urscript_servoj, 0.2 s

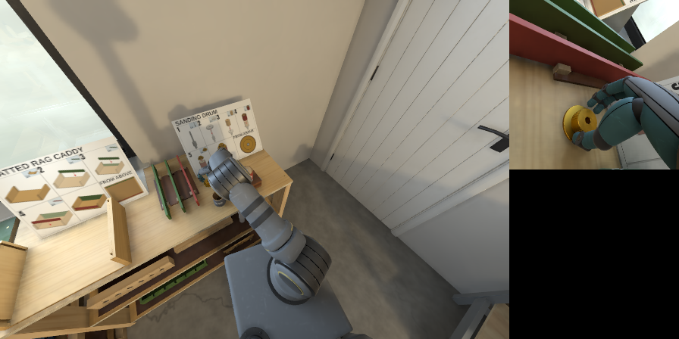R joints -31 60 -29 77 -97 -46 79, 577 199 21, 1 0 -100, 50 87 1, 40, tips 13 13 105, 20 66 106, 5 65 105. Torso joints 539. Base. Camera 13 135 726, 61 -20 -77, -32 -95 0
servoj([-0.5437, 1.0548, -0.5058, 1.3491, -1.6867, -0.8062, 1.3724])
rq_move(129)
set_thumb([0.013, 0.013, 0.105])
set_index([0.020, 0.066, 0.106])
set_middle([0.005, 0.065, 0.105])
set_torso([0.539])
set_base([0.000, 0.000, 0.0000])

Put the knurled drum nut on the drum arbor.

servoj([-0.5424, 1.0569, -0.5037, 1.3504, -1.6831, -0.8038, 1.3675])
rq_move(155)
set_thumb([0.013, 0.017, 0.105])
set_index([0.020, 0.061, 0.106])
set_middle([0.005, 0.060, 0.105])
